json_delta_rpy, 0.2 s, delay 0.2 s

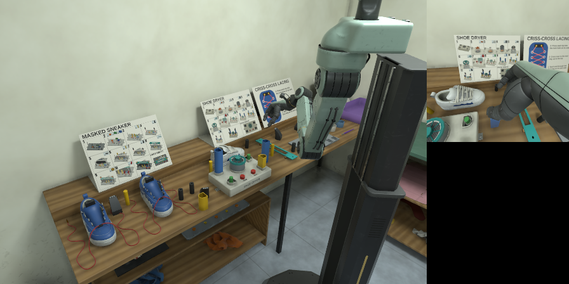R 237 -579 278, 49 16 -86, 29 -96 -1, 39, tips 20 16 149, 19 95 150, 8 53 90, -13 49 80. Base. Camera 378 956 952, 10 -88 -47, -99 -11 -1

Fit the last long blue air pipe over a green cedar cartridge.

{"arm": {"position": {"x": -0.4, "y": 0.3, "z": -22.2}, "rotation": {"roll": -0.9, "pitch": 2.5, "yaw": 7.9}}}
